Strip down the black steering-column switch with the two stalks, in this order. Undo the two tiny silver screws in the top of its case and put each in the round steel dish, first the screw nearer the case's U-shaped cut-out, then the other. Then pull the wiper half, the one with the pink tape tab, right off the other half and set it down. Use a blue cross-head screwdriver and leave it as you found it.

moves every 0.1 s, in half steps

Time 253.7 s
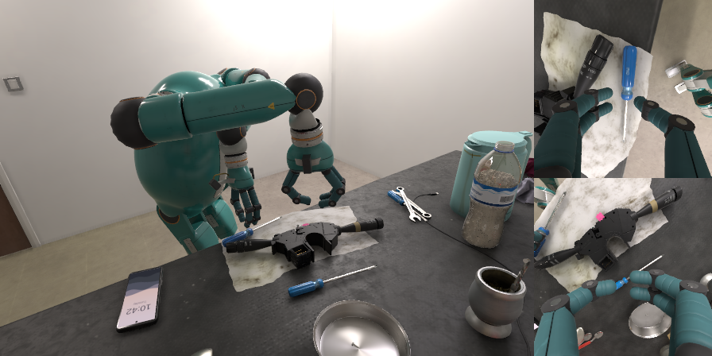C525 R522584389509599509597493477016t500483629i512516630m488516630e442533384 L480612421507598482444519581029t500524646i512478646m488478646e492536502

hold
L520472510t500495499i500504500m500503500
L541446521497500501500t500494499i500505500m500504500
L557444522490498505500t500494500m500504500
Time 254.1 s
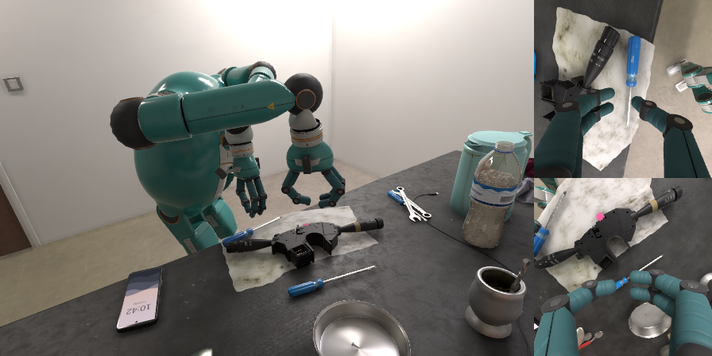C525 R522584389509599509597493477016t500483629i512516630m488516630e442533384 L486605424507598480444520580021t500519645i512481647m488480646e497531505

L561460515484498511500t500495500i500505500m500504500
L562476506479496515500t500496500i500505500m500504500
L559488500473494516500t500495500i500505500m500504500
L559496497470494517500t500495500i500505500m500504500
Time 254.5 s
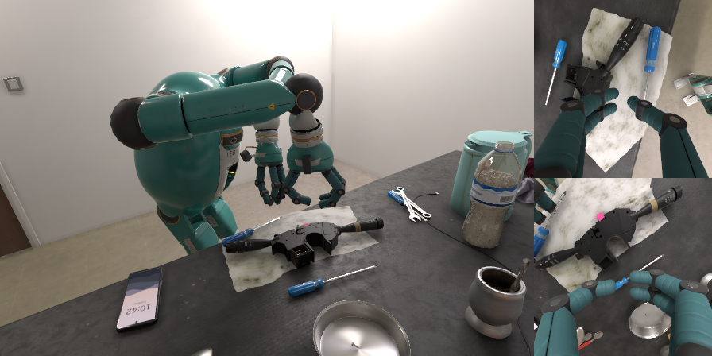C525 R522584389509599509597493477016t500483629i512516630m488516630e442533384 L497600424498594466440526575012t500515645i512486647m488484646e512529516

R500500504 L558496498471494520500t500496500i500505500m500504500
R493508522 L559498500471494520500m500504500
R486514541 L559498497469494519500t500499500i500501500m500502500
R485516550 L558498498469494519500t500496499i500502499m500502499
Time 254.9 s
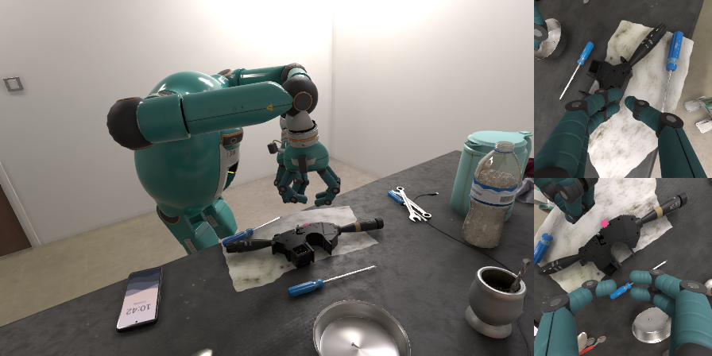C525 R520586394509599508597493477016t500483629i512516630m488516630e440533384 L509599423487583446432533566004t500511645i512490647m488488646e524537528

R484516551 L558496498469494519500t500499500i500501500m500502500
R484518551500502500500 L559498497469494519500t500498499i500502499
R485518550 L559498497470494517500t500502501i500500501
R485520550 L559500497470494517500i500499500
